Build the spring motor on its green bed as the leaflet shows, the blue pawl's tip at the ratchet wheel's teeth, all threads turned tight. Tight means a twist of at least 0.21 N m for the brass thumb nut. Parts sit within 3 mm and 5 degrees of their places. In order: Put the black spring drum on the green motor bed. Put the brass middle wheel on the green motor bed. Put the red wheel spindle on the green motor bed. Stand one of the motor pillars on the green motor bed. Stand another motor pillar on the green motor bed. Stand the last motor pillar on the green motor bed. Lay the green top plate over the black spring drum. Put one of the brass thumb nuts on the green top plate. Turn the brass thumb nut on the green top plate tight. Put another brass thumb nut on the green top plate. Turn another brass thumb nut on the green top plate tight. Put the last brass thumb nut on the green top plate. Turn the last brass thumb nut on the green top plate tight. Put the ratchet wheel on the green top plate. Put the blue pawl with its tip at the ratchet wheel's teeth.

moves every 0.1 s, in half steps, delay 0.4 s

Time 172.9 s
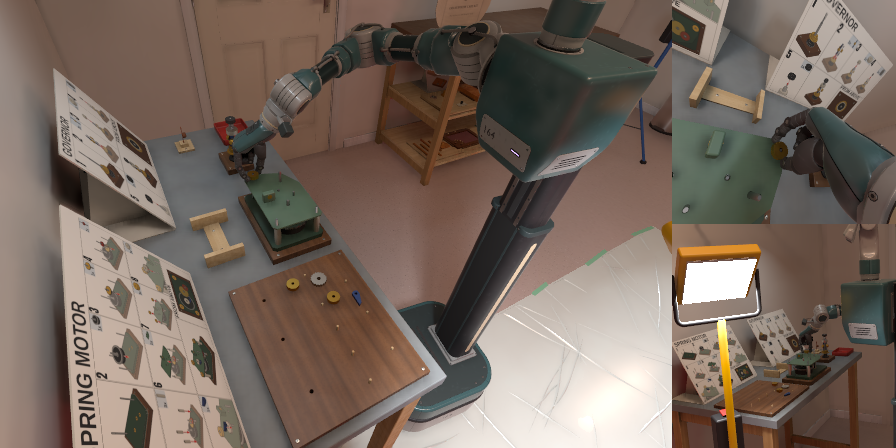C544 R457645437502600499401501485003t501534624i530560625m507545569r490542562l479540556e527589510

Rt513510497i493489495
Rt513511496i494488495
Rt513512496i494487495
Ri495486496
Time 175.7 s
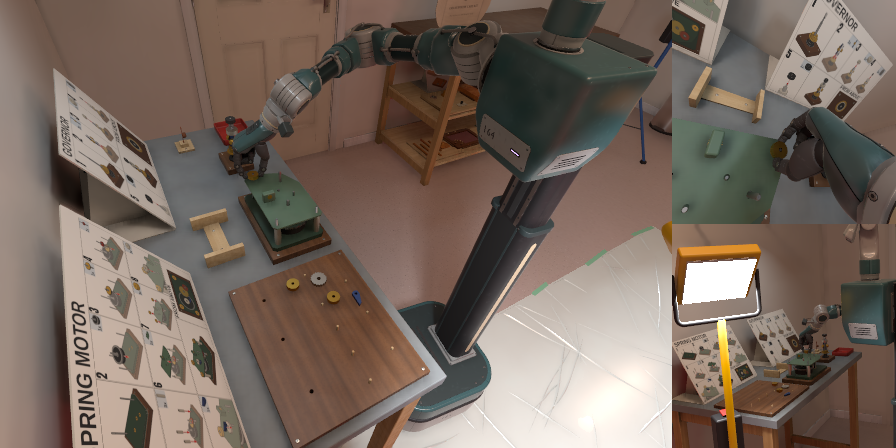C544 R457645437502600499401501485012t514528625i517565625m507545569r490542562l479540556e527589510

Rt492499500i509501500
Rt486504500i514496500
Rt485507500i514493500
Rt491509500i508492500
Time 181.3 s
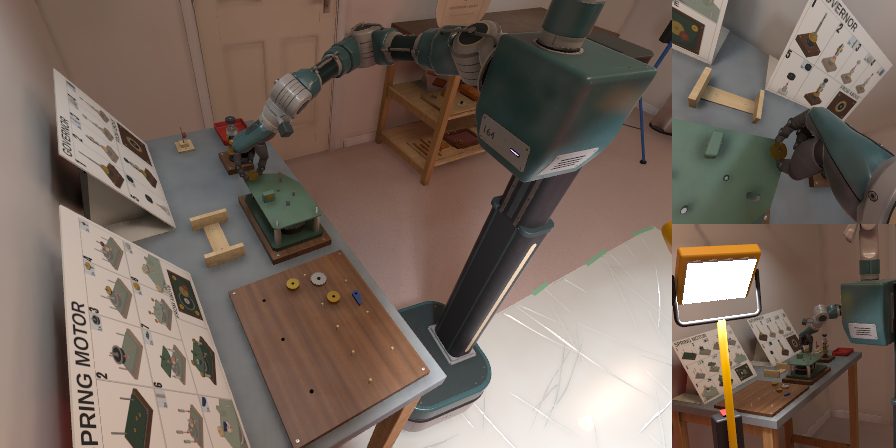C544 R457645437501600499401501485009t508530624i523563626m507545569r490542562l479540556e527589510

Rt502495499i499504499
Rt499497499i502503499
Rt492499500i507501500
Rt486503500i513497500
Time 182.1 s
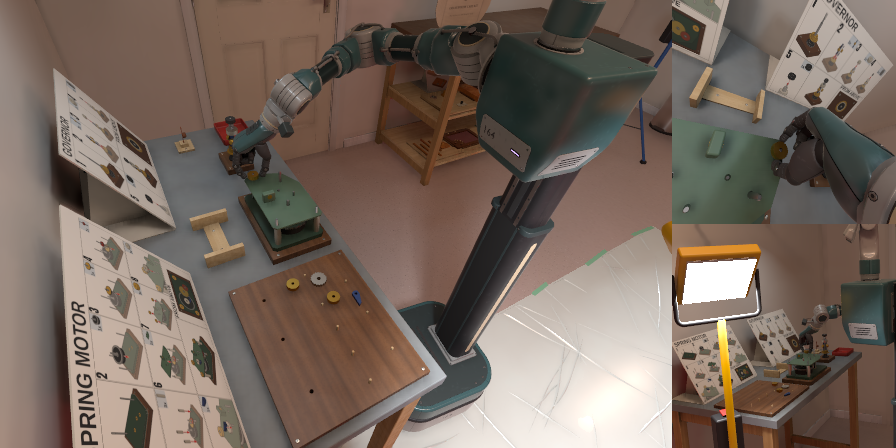C544 R457645437502600499401501485018t511524624i519569625m507545569r490542562l479540556e527589510

Rt511514498i492486496
Rt512509499i494489497
Rt512508499i494490497
Rt512508498i494490496
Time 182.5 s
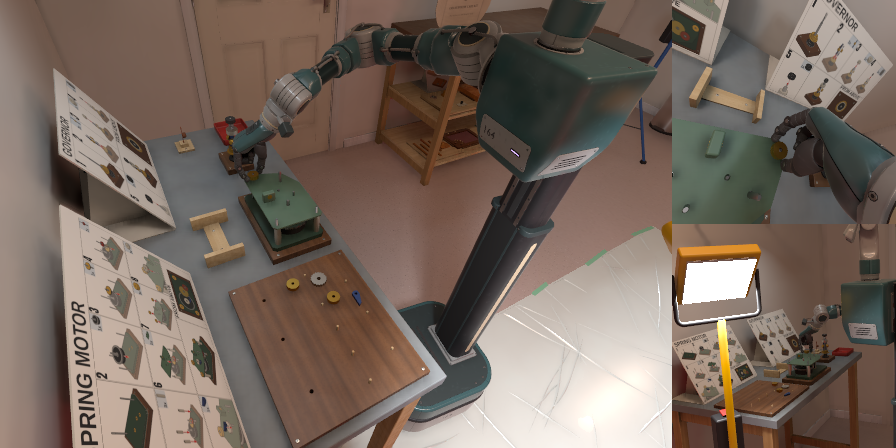C544 R457645437502600499401501485006t499531624i531561625m507545569r490542562l479540556e527589510

Rt512509497i493489495
Rt513510497i493489495
Rt513512496i493489495
Rt512513496i494488495
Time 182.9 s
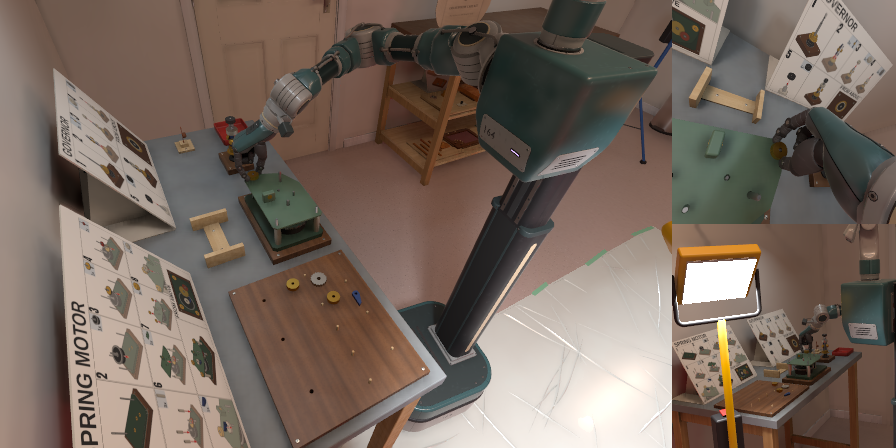C544 R457645437501600499401501485005t504533625i528560626m507545569r490542562l479540556e527589510

Rt511514495i496487495
Ri498486496
Rt503499500i497501500
Rt501496500i498504500
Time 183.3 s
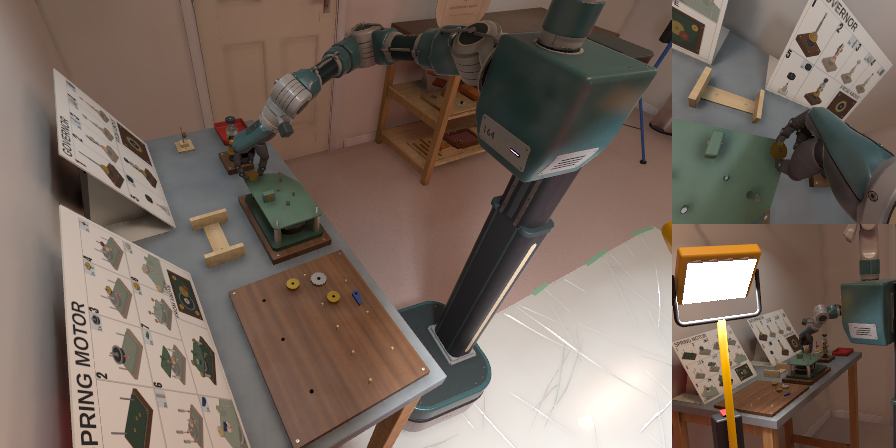C544 R457645437501600499401501485010t509529625i522563625m507545569r490542562l479540556e527589510

R503498497t500495500i500505500
Rt496497500i505503500
Rt489501500i511499500
Rt484506500i514494500
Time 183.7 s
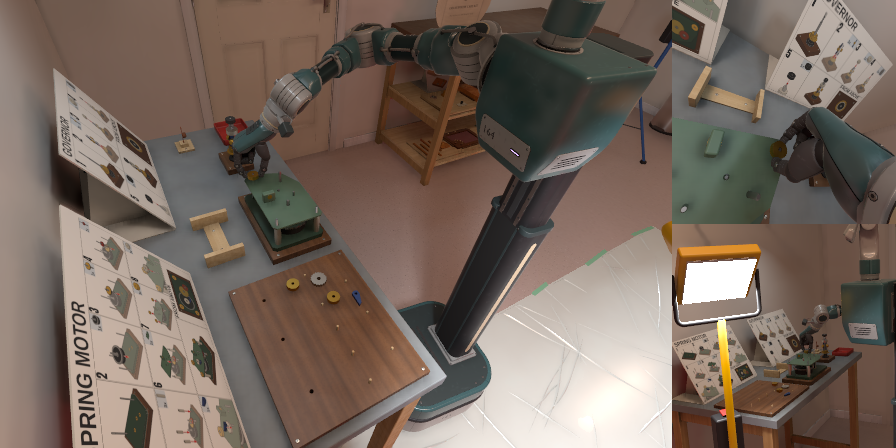C544 R457646437501600499401501485013t515527624i516566625m507545569r490542562l479540556e527589510

Rt486508500i512493500
Rt495509500i505491499
Rt505512499i497489498
Rt511514498i493486496
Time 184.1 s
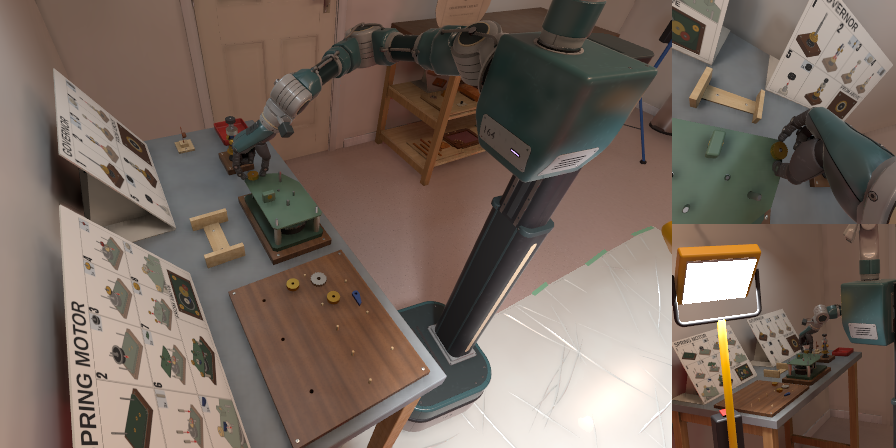C544 R457646437502600499401501485018t509524625i523568625m507545569r490542562l479540556e527589510

Rt512509499i493489497
hold
Rt512508499i494490496
Rt511509497i493489495
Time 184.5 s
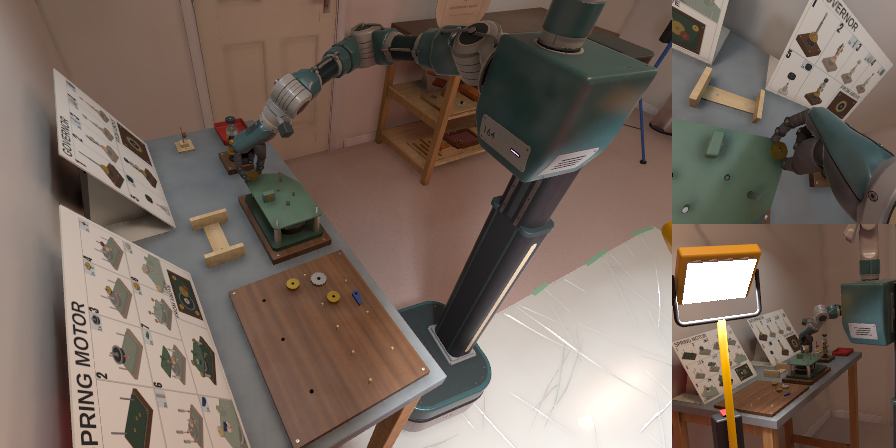C544 R457646437502600499401501485003t501534625i530559625m507545569r490542562l479540556e527589510

Rt512510497
Rt513511496i493489495
Rt512512496i493488495
Rt512514496
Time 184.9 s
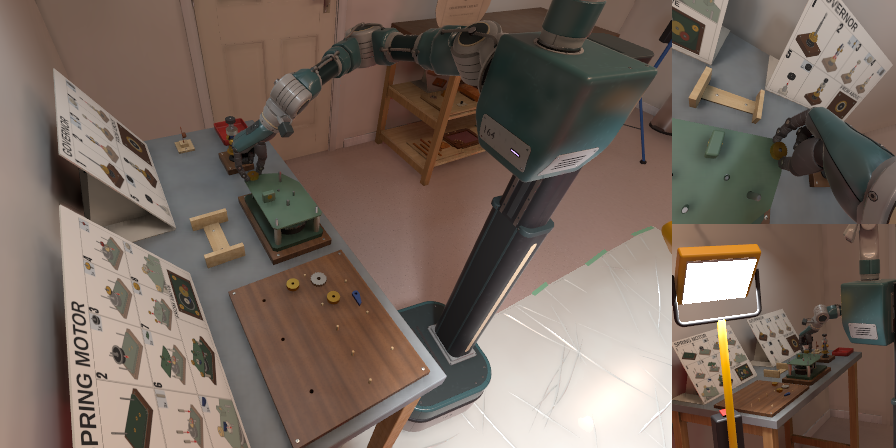C544 R457645437501600499401501485005t504533625i528560626m507545569r490542562l479540556e527589510

Ri496486496
Rt504500500i497501500
Rt502497499i499504500
Rt501495499i500505499
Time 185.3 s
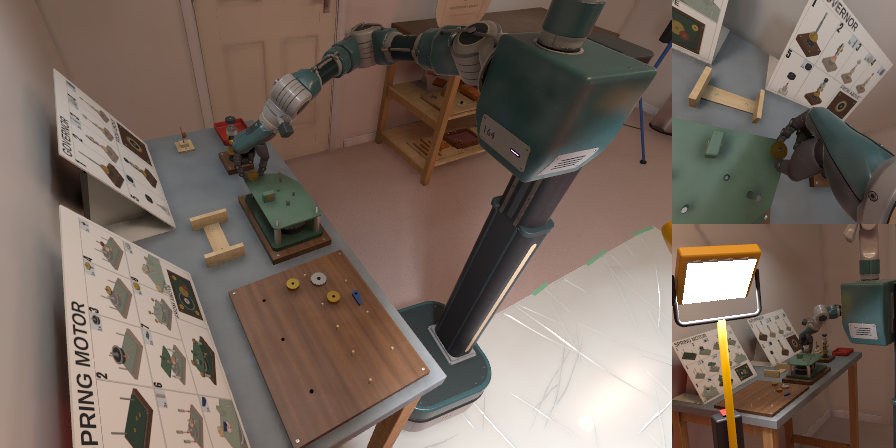C544 R457646437501600499401501485011t511528625i519564625m507545569r490542562l479540556e527589510

Rt498497500i503503500
Rt491499500i508500500
Rt485504500i513496500
Rt485507500i514493500
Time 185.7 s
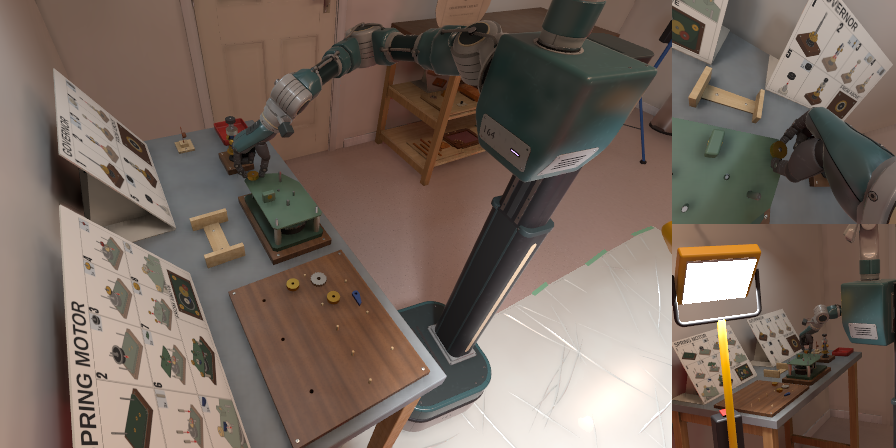C544 R457646437502600499401501485015t516526625i515567625m507545569r490542562l479540556e527589510

Rt491509500i508492500
Rt501511500i500490499
Rt509514499i494487497
Rt511514498i493486496
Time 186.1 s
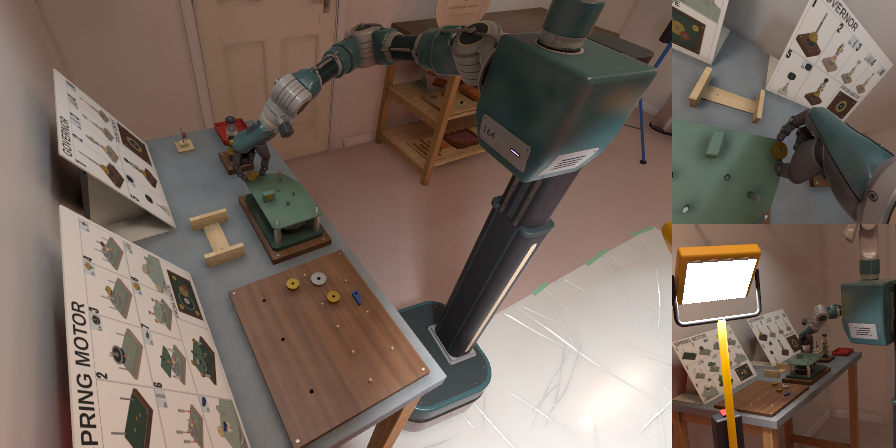C544 R457646437502600499401501485016t505525624i526567625m507545569r490542562l479540556e527589510

Rt512508499i494489497
Ri494490496
Rt512508498i493490495
Rt512509497i492489495
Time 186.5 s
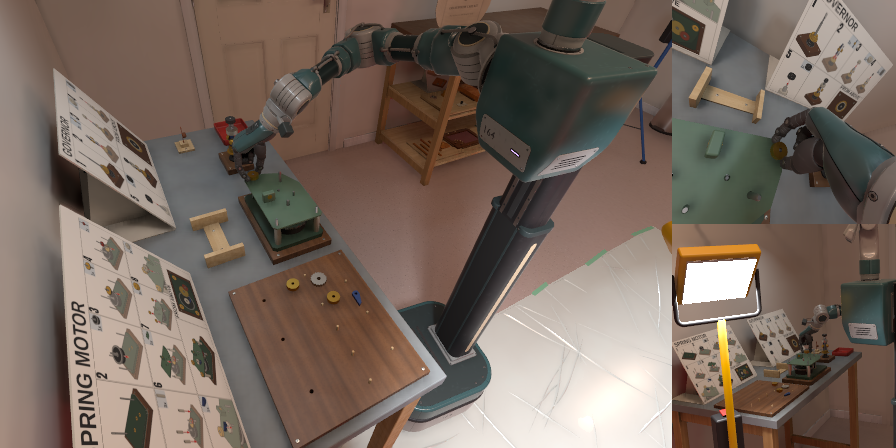C544 R457646437502600499401501485003t502535625i530559625m507545569r490542562l479540556e527589510

Rt513510496i493489495
Ri493488495
Rt512513495i495487495
Ri496487496
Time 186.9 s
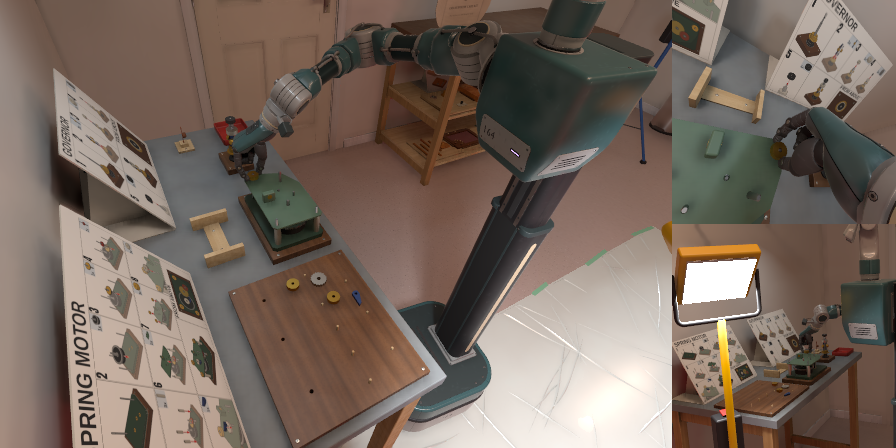C544 R457646437501600499401501485006t505532625i527561625m507545569r490542562l479540556e527589510

Rt509515496
Rt503498500i498502500
Rt501496500i499505500
Rt499496500i500505500
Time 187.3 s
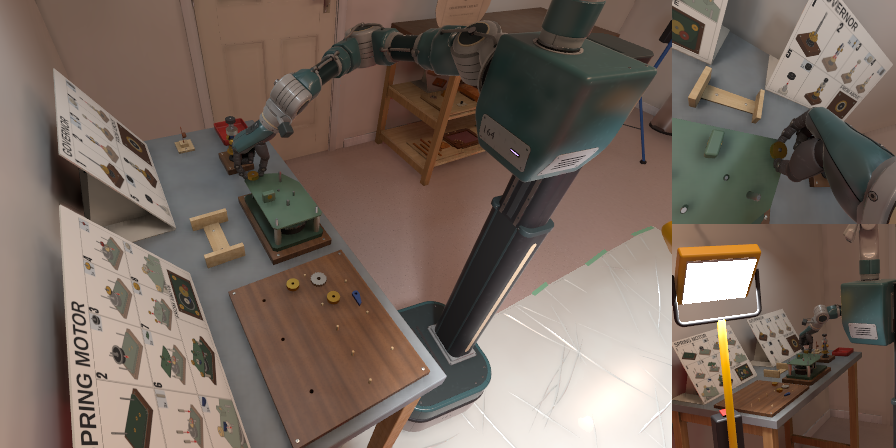C544 R457646437501600499401501485011t511528625i519564625m507545569r490542562l479540556e527589510

Rt494498500i506502500
Rt488502500i512498500
Rt485506500i515494500
Rt488508500i510493500
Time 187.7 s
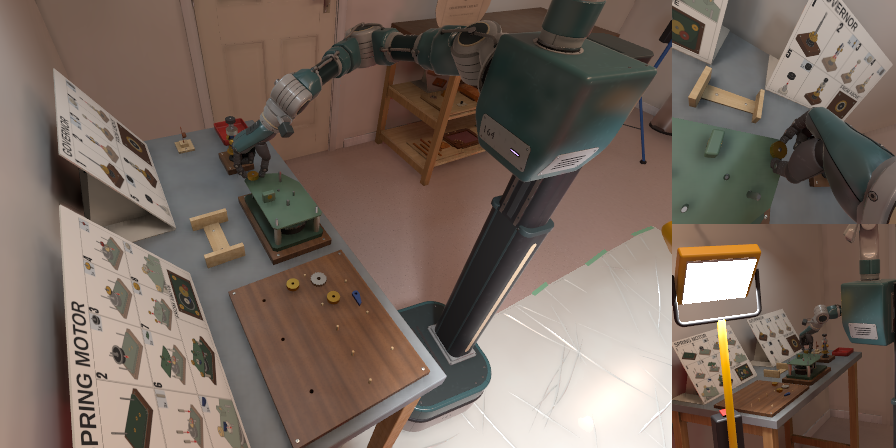C544 R457646437501600499401501485015t516526624i516566625m507545569r490542562l479540556e527589510

Rt497510500i503491499
Rt506513499i496488497
Rt511514498i493486496
Rt511508499i493489497
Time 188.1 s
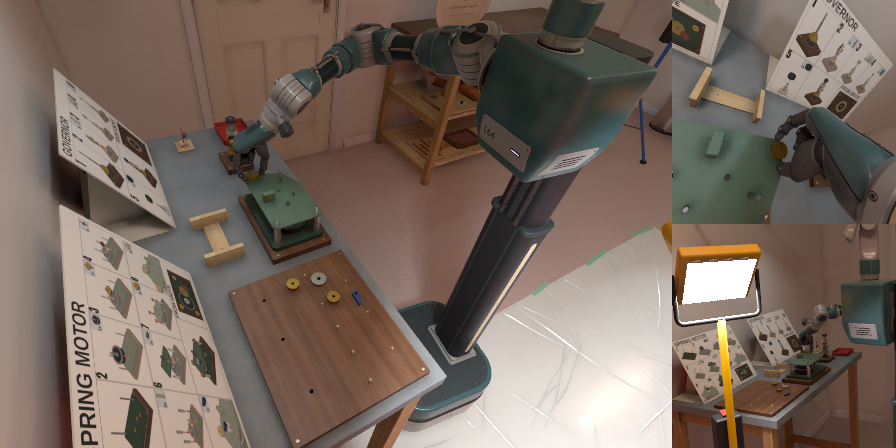C544 R457646437502600499401501485013t503527625i529565626m507545569r490542562l479540556e527589510

Rt511508499
Rt512508499i494490496
Rt512509497i494489495
Rt512510497i493489495
